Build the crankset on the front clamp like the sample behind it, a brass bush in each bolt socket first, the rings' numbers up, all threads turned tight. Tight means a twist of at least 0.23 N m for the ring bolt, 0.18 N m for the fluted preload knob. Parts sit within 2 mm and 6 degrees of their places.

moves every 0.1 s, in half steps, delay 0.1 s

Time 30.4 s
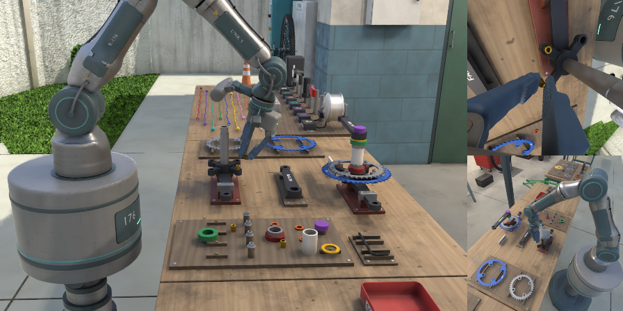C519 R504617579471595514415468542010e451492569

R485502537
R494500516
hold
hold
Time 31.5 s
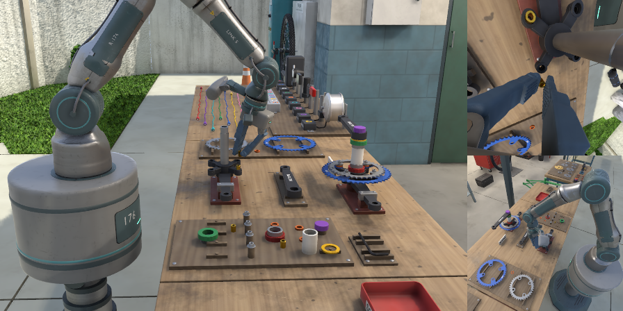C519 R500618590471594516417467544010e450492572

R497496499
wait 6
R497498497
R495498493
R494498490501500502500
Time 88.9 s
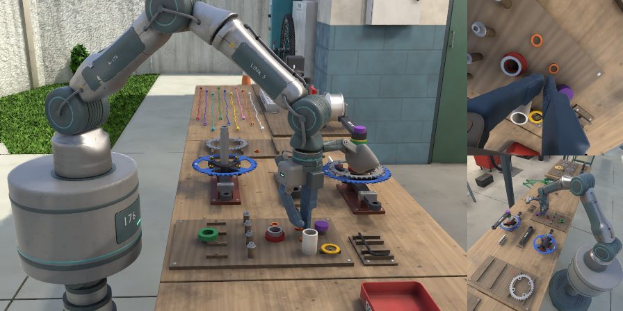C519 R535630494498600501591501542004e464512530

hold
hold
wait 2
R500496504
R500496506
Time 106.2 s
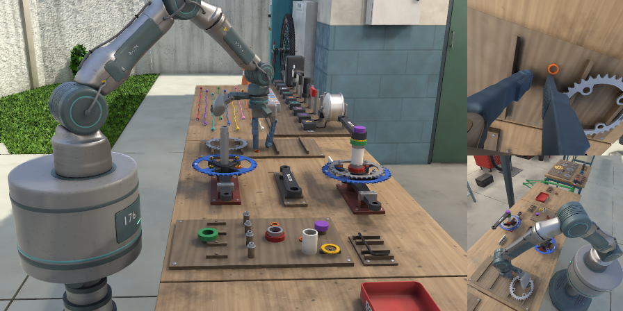C519 R519634651500600499400500497024e457509609

R499496472500500500500
R499496461
R498496460
R501496465
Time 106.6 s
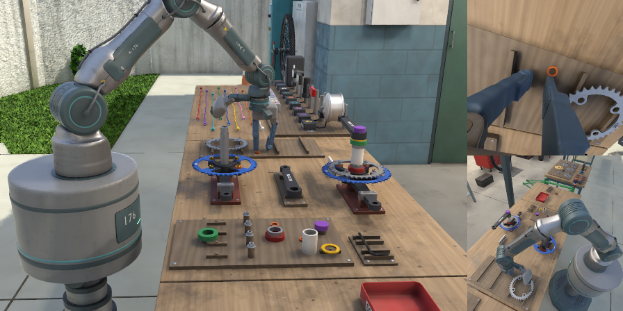C519 R520634645500600500400500497024e457508607

R500496474
R499496483
hold
R497498497
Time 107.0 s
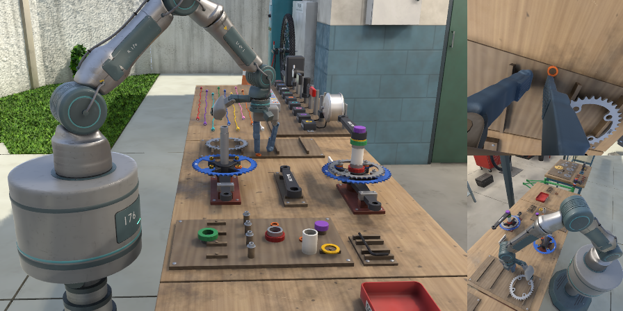C519 R520634640500600500400500497024e457506604

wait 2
R498494501
R497490503
R497486503
R497482499500498500500
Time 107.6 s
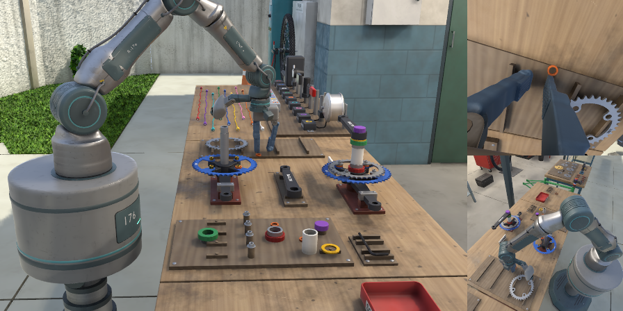C519 R520633641500600499400500497024e457506604

R498486494502482499500
R496492491504462500503
R493494483506436500500
R492494480506414500500
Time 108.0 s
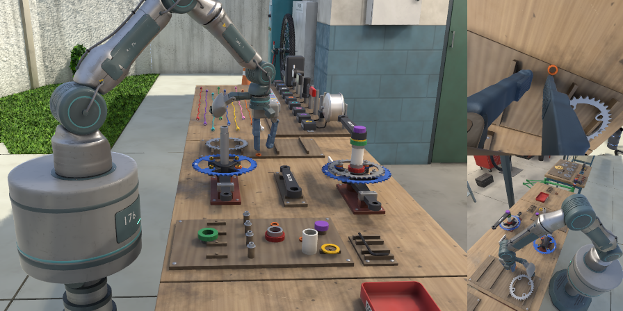C519 R519631640500600501401500483024e456505603

R490494476507402501500
R490496476508398503500
R490494476508400503500
R490494476506404504500
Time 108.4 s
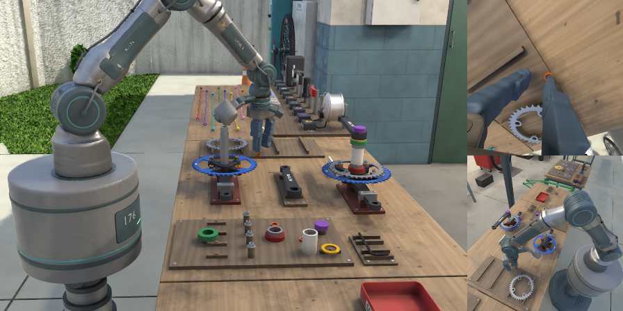C519 R518631636496600506434502425027e456503599

R491494478504418505500
R492496482502434506500
R495496487502452504500
R494496492501470502500
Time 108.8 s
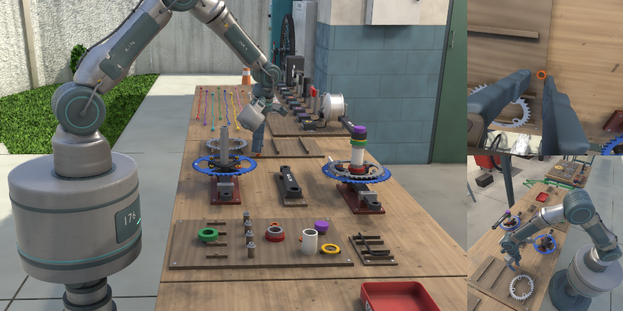C519 R517630632490599506483504401027e458503597

R496498495500486500500
hold
hold
hold
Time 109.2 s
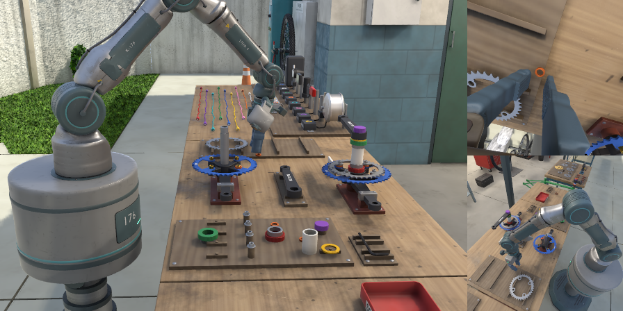C519 R516630631487599504503505400027e458504597

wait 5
R496508502500500500496
R495518504
R495522504
R496518502
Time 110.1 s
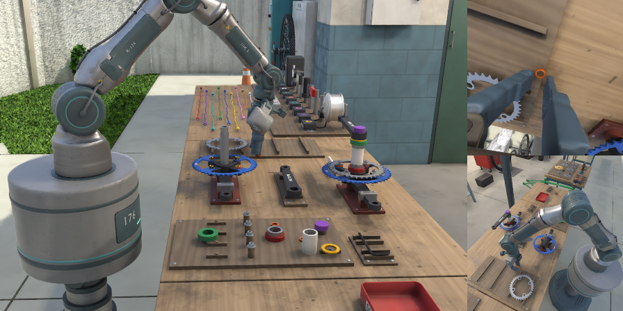C519 R516632631487599504503504400023e459505597

R496510500
R496504502
R498500501
hold
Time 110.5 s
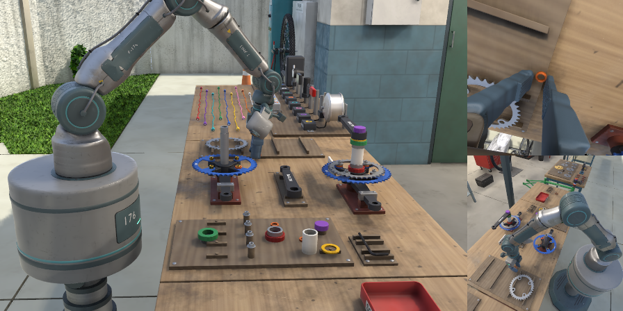C519 R515635632487599504503504400023e460506598

hold
R497496499499500498492
hold
R497498499500500500500
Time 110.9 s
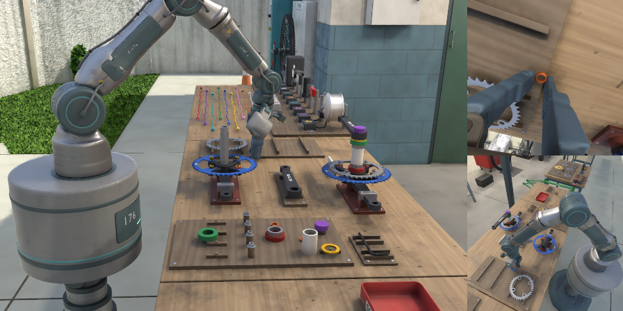C519 R515635632488599504503504400017e460506598

hold
hold
hold
R497482499
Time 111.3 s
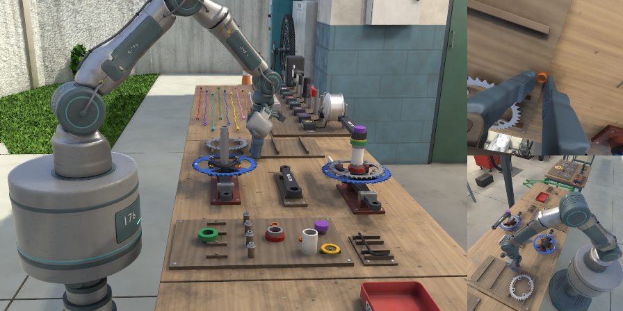C519 R515635632487599504503504400017e460506599

R497464497
R497436499
R496422495
R490442480498506501500
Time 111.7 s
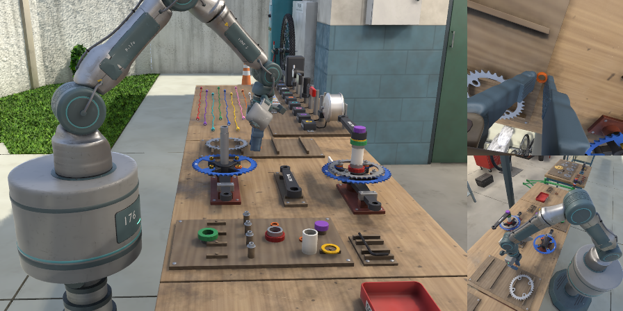C519 R515629632487599504503504400017e457503597

R479474459496512500500
R463488431492520501500
R451486408487528501500
R443484394486532502500
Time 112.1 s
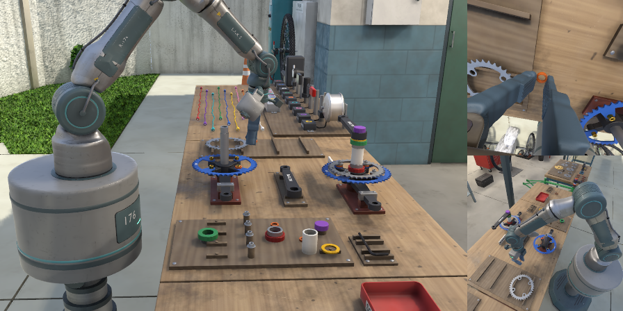C519 R511621624488599502494501400017e451496592

R442484392486532502500
R443484394486532504500
R448484400487530505500
R454486415489526505500
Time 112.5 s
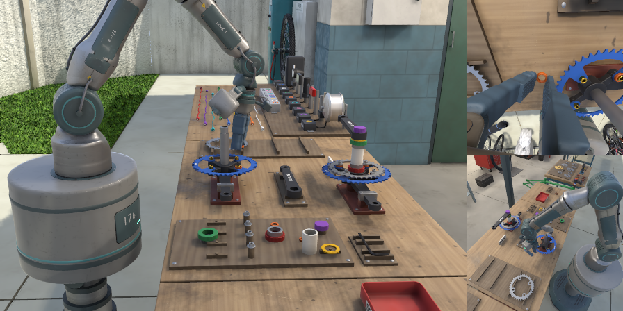C519 R498618599486599495468491406017e442488583

R463488431491520504500
R473492451493514503500
R483494470495510504500
R492496486
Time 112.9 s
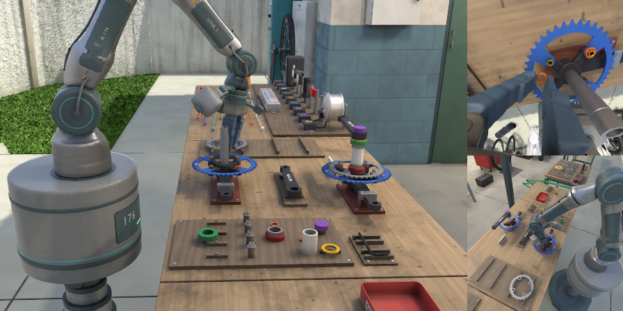C519 R492616588483598492457486411017e437485577

hold
R497498499
hold
hold
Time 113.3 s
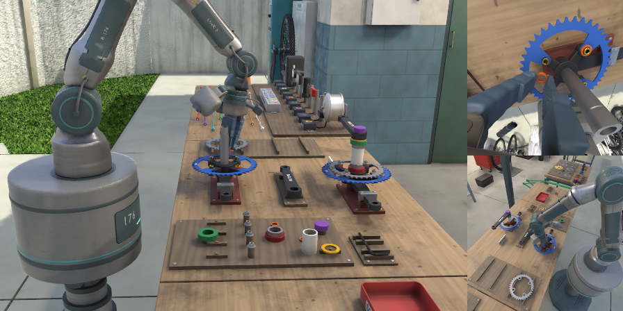C519 R491616586481598492455484412017e437485576

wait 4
R504500494499500498500
R513502490
R521506487499500498500
R521508489498500496500
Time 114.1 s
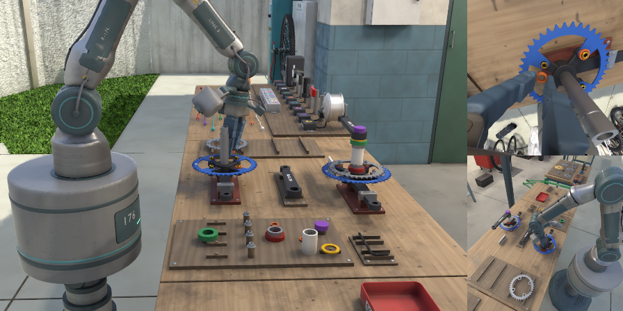C519 R493616585482598491455484412017e438485576

R514508492
R507506495
R502506495
R498504496
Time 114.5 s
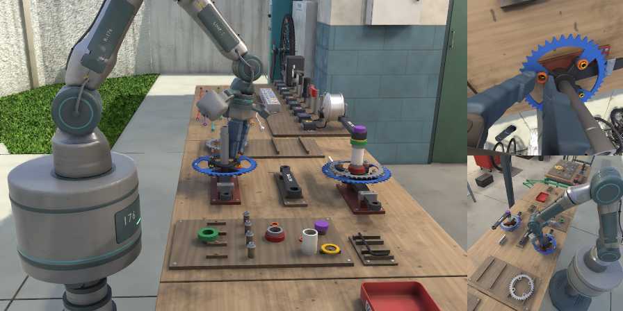C519 R496618583483598491455484412017e441487576

hold
R497500497
R497500497
R496500495
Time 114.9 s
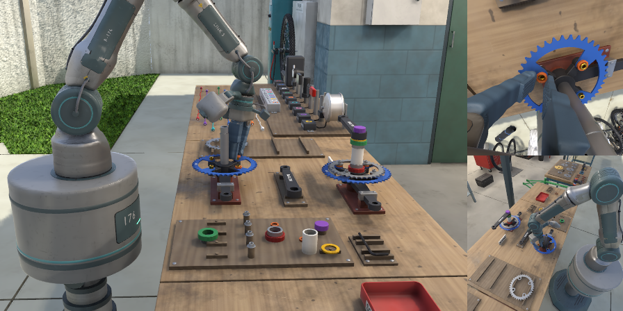C519 R496619583483598491455484412017e441487576

R497502497
R497502499
hold
hold
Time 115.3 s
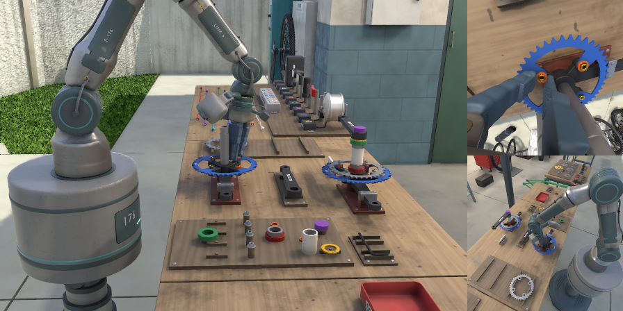C519 R496620583483598491455484412017e442487576

hold
R497496499500500500507
hold
hold
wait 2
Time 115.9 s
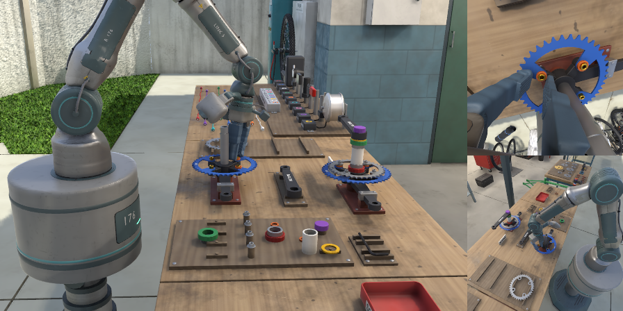C519 R496620583483598490455484412024e442487576

R497498497
R498490496
R500478500
R501462502
R500448500
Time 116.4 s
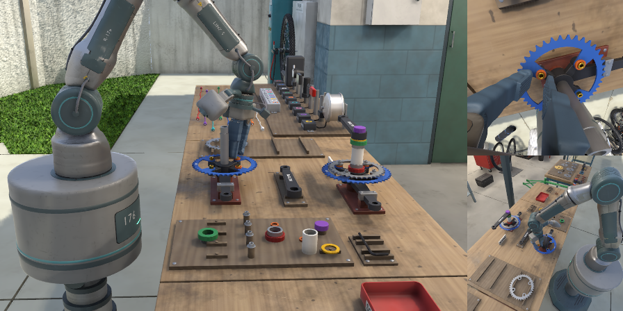C519 R496617583483598491455484412024e441487576

R505456487
R515482468501504497500
R532508441503506497500
R550522412502510495500
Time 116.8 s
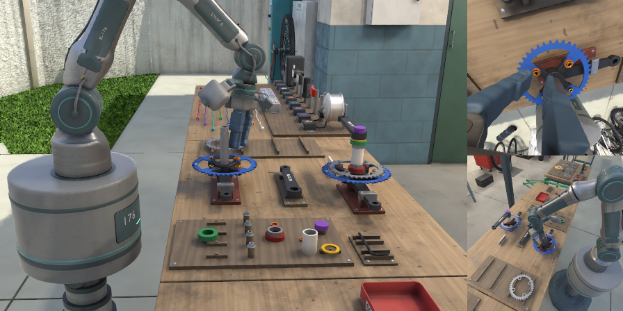C519 R499611579484598491453485413024e437485574

R559528391503512492500
R558528385503512492500
R550526382502512490500
R542528378501512491500
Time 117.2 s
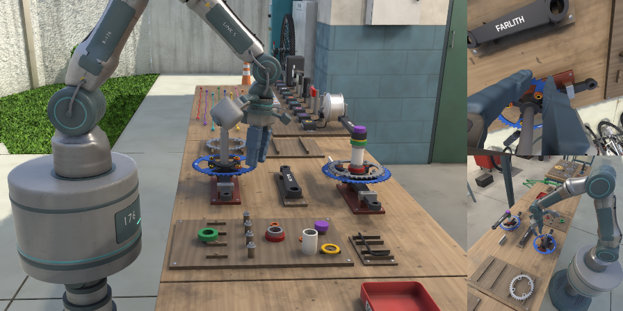C519 R509616559487599495447489416024e446489565

R533528376501512491500
R523528373502512490500
R513528371502512490500
R503528373501512491500
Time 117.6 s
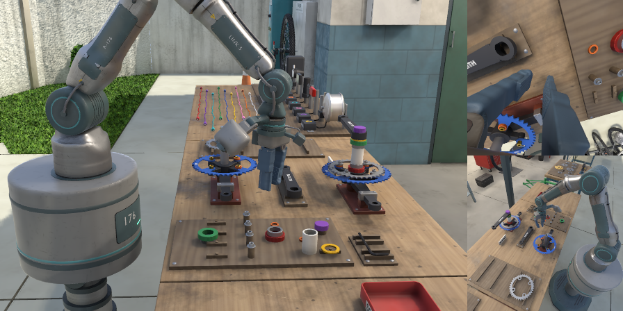C519 R517623530493600499438495421024e452494552

R500524385499510492500
R499518403499508492500
R498514427500506494500
R499510451498504496500
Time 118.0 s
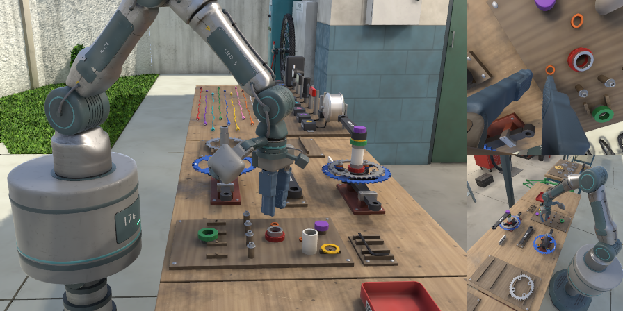C519 R517629507499600501433500426024e454499539

R500504474
R501500491497502499500
hold
hold
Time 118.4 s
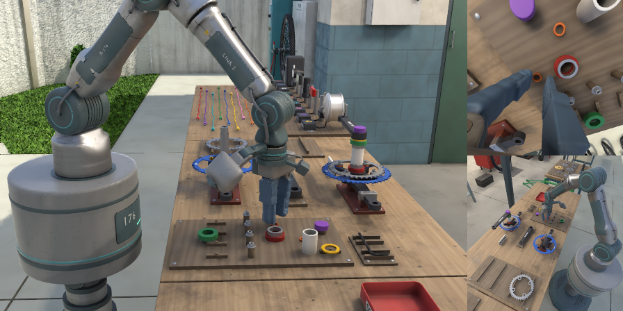C519 R517630502500600500432500427024e454501535

hold
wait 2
R498496505
hold
hold
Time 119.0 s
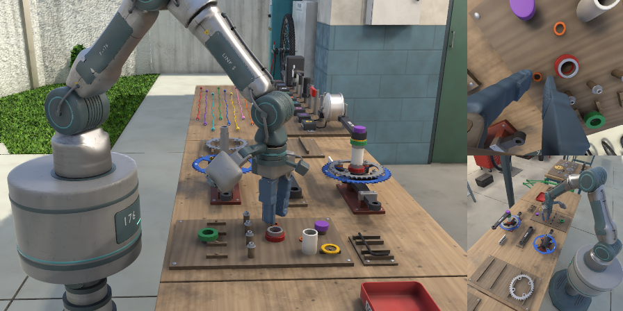C519 R517630503500600500431500427024e454501535

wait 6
R502506504
R502514506
R502518504
R502514504
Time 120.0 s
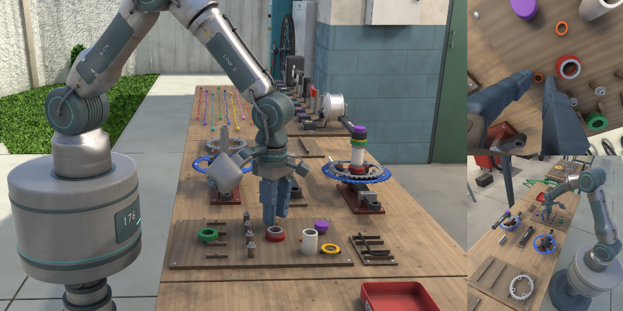C519 R517632503500600500431500427024e455501535

R504506509
R511500515
R522496526
R529498533
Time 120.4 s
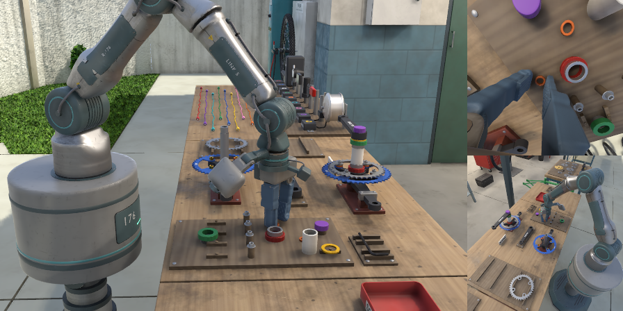C519 R518634504500600500431500427024e457503535

R530498535
R524498531
R516496524
R511498515
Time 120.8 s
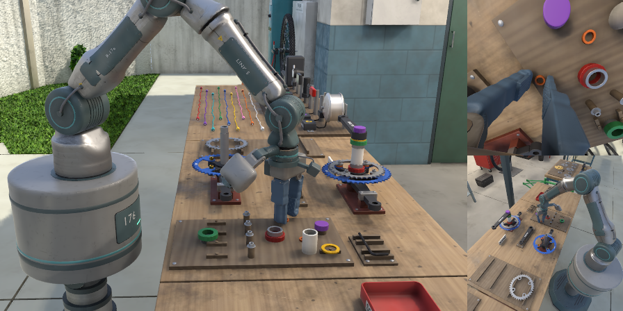C519 R524634510500600500431500427024e460504538

R505498507
hold
hold
R498496501
hold
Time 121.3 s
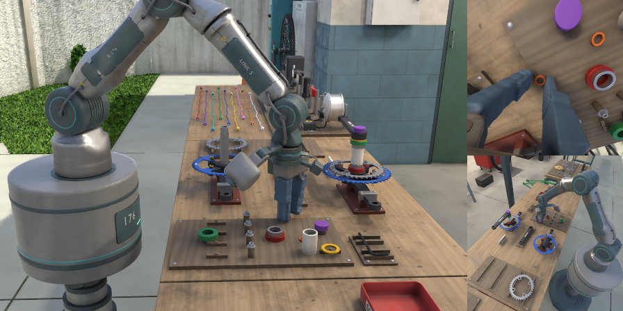C519 R527634513500600500432500427024e461505539

R497496499
R497494497
R495488498
R496482500
R498482501502510499500
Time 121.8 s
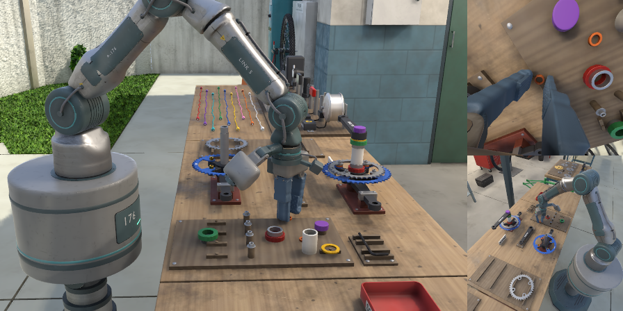C519 R526633512500600500432500427024e460504539

R500490504503528501500
R500496506503552501503
R504498509504578500500
R505496511504594500500
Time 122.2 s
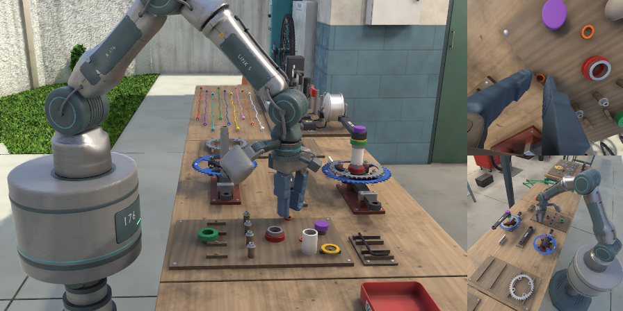C519 R526631513500600501418500442024e459503539

R505496511506602500500
R505496511506602500500
R504496509506602498500
R506496510505602496500
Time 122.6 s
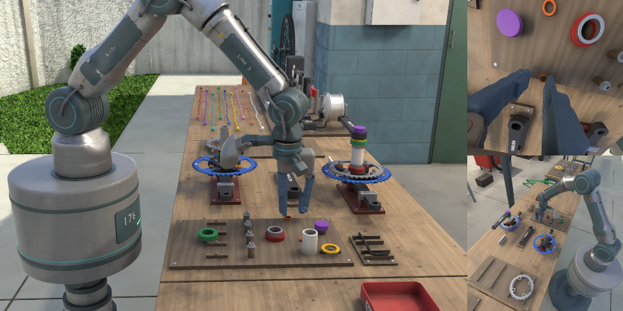C519 R528631515502600504401501511027e459503539

R506494510504604494500
R506494508504602494500
R506496508504600494500
R505496507502590495500
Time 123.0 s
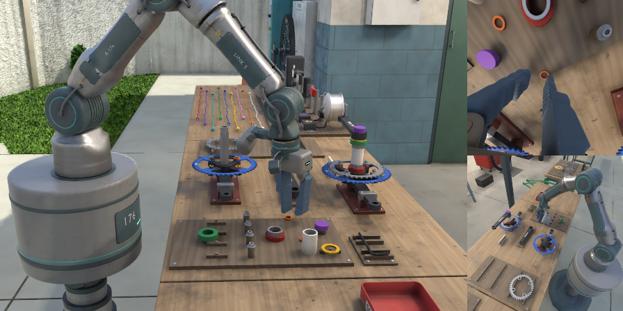C519 R529630516508600502435503576027e458501541

R502496506500576496500
R502496504500558496500
R502496504500540496500
R499498503499522498500
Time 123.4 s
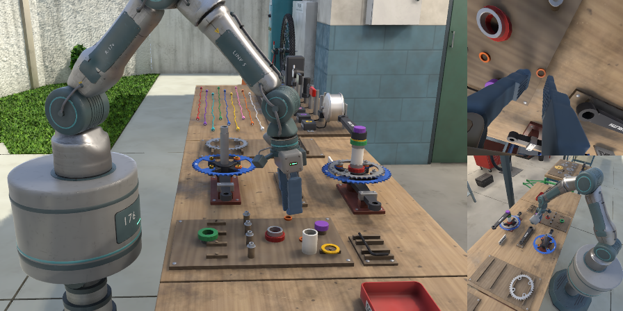C519 R531630517511599497487504599027e457500543

R498498501500508500500
R498498501
hold
hold
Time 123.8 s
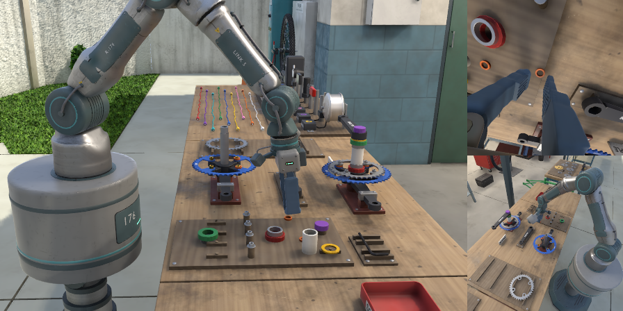C519 R531630518512599496497504600027e457500544

hold
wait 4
R500502500500500500496
R500510500
R501518497
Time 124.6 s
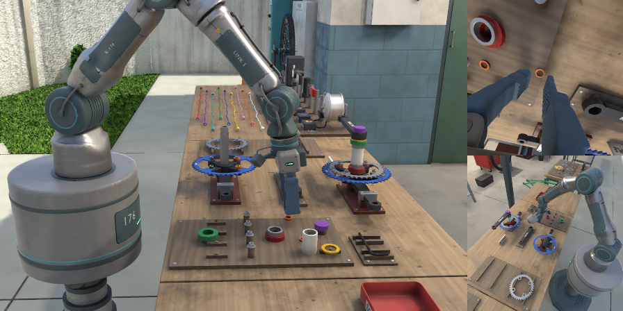C519 R531631518512599496497504600025e457500544

R503520497
R503516497
R501510497
R499504498
